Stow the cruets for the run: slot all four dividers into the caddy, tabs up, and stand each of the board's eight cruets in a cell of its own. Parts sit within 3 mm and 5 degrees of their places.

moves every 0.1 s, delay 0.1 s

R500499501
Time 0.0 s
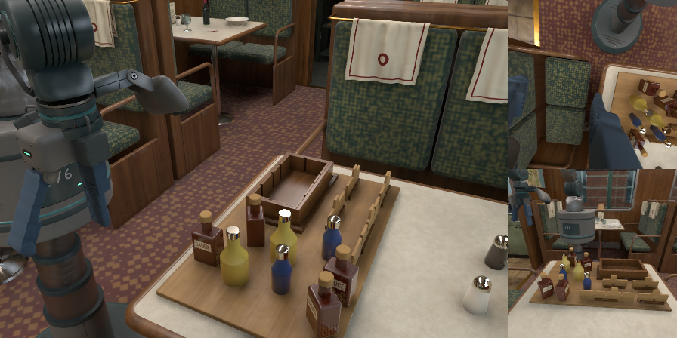C530 R448586360500600499559500581090e410447408

B501504500
B502516500
B504531500
B506544499
B508553499
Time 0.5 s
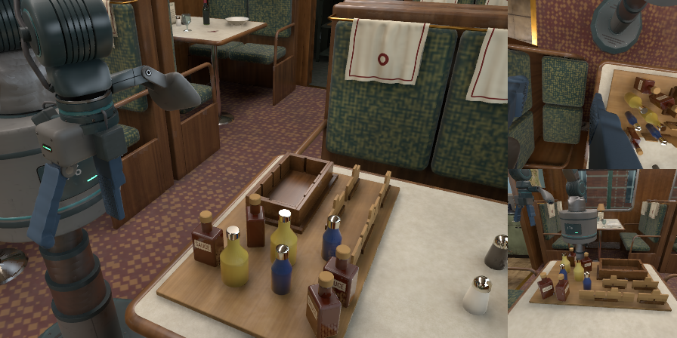C530 R454587366500600500559500581090e415447413

B508558499
B508558500
B507553500
B506542500
B504528500
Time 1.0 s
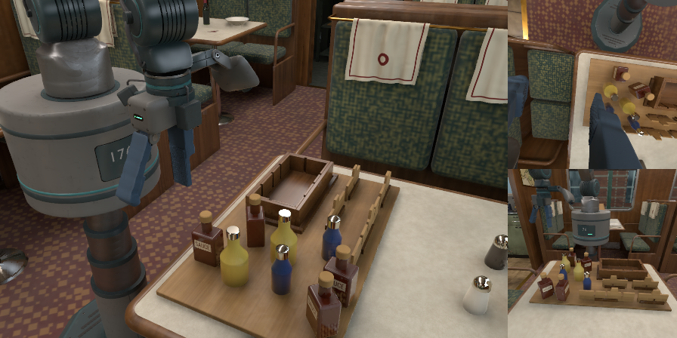C530 R474586388500600499559501581090e435447433

B502513500
hold
R497499499
hold
hold
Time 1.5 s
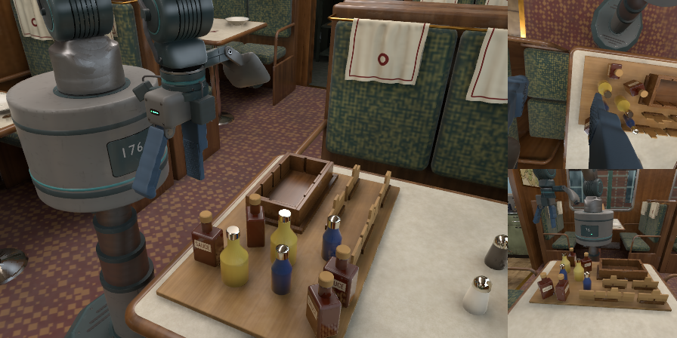C530 R477586391500600499559500581090e440447439

R507497505500496500497
R515496509500491500489
R529493516500484500500
R541490522500477500483
R549488527500473500500
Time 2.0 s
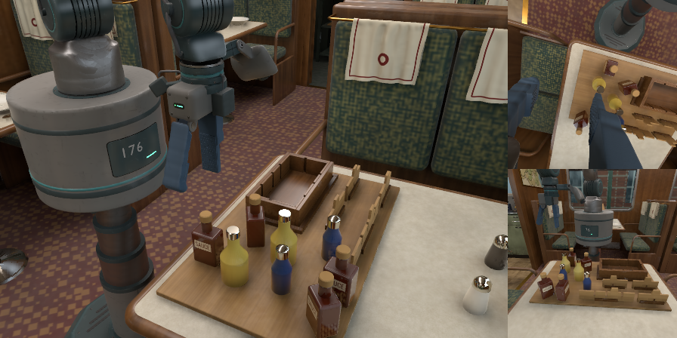C530 R486585395500600499544500590075e443447441

R552487528500471500491
R553487528500470500500
R553488528500470499491
R553488528501470499500
R553487528501470499491
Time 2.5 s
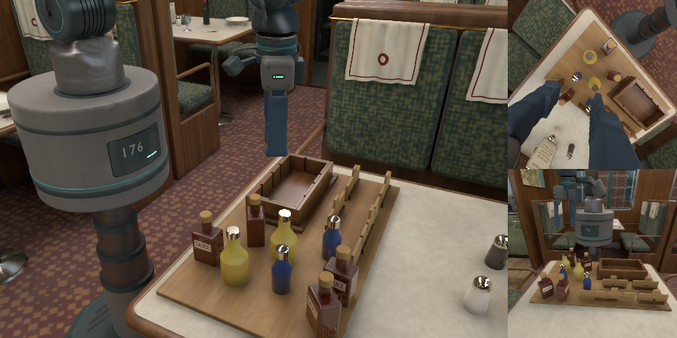C530 R514579410500600499492501600052e454449449

R553487527500470499500
R553487527500470499491
R552488528501470500500
R552488527501471500492
R551488526500472499500
